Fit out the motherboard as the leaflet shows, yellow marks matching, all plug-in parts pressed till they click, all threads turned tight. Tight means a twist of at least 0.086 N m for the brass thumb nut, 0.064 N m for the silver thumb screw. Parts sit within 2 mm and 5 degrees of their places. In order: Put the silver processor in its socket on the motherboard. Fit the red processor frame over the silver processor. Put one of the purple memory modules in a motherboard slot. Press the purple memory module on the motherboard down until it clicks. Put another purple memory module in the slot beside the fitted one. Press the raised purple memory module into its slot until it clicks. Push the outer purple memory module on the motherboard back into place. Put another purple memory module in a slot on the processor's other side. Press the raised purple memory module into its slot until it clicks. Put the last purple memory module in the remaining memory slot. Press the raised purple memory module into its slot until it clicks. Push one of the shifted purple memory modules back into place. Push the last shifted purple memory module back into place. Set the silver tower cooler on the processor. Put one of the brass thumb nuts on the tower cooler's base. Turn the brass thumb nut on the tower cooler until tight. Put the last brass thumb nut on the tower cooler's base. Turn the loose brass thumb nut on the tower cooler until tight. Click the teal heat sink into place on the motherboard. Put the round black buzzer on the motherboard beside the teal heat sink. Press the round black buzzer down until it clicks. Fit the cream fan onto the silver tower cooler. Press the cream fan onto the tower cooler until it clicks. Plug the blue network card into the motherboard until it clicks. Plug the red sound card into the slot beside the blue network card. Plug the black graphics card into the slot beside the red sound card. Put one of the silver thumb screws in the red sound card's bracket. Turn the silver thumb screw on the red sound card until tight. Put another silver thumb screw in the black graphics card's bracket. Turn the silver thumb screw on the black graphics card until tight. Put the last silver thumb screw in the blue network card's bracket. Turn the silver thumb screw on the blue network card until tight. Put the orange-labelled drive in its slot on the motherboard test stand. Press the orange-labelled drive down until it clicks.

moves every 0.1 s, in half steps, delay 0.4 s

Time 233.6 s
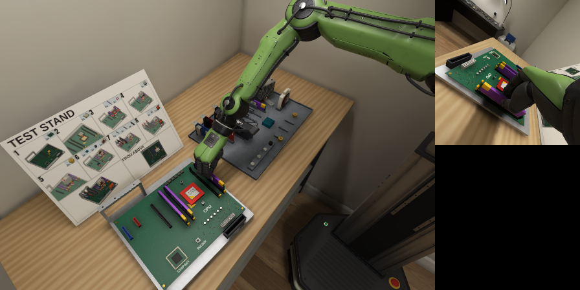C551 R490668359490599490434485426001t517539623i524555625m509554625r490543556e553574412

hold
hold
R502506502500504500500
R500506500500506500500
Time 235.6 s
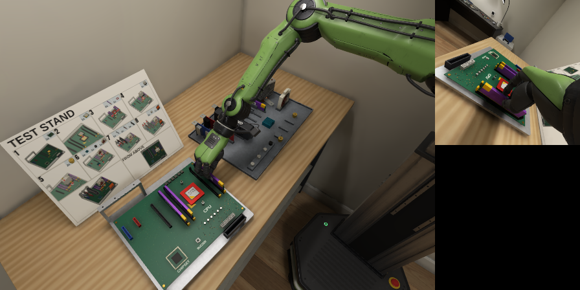C551 R490668358489599489432484428001t515539623i524555625m503555625r490543556e553576413

Rt497526487i497485493m502487493
R500508506
R500504504
R500502504i496486495m499485492
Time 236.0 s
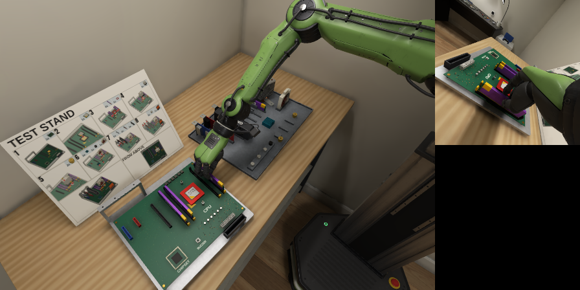C551 R490669358489599489432484428001t515539623i524555625m503555625r490543556e553576412

hold
hold
Rm504489494
hold
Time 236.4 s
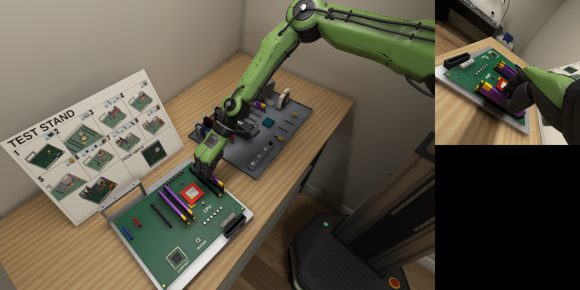C551 R489669358488599489432484428001t516539623i526555625m506555625r490543556e553576412

Ri495486494m503488494
R498502500500500500500m500486492
hold
Rt496526488i496484493m498485492
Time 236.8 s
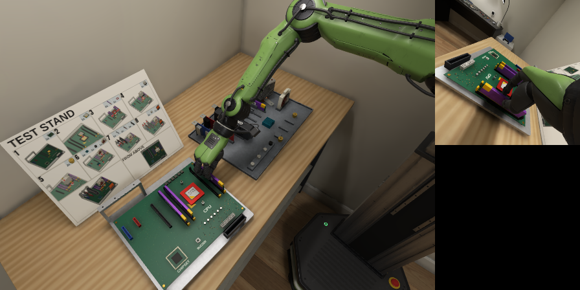C551 R490668358489599489432484428001t515539623i526555625m502555625r490543556e553575413

Rm496484491
Rt497518493i498489496m496489494
Rt499504498i500498499m500498499
Rt501499500i500501500m503501500
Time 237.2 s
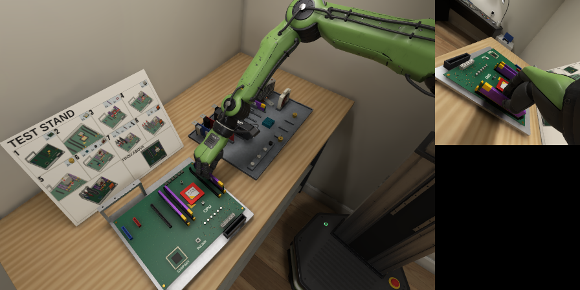C551 R489668358489599489432484428001t515539623i524555626m509555625r490543556e553575413

Rt500498500i500503500m502502500
Rt499498500i500503500m501503500
hold
R504500496500500498500
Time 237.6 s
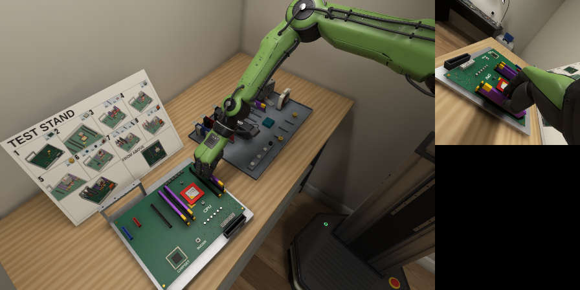C551 R489668358489599489432484428002t515538623i524555626m507555625r490543556e553575412

R511498488504500490500i500502500m500503500r500499502
R517498481505500484500i500501500m498502500r500499505
R523498473501498484500t500499501r500499505
R525498471497494488500m498500500r500499506
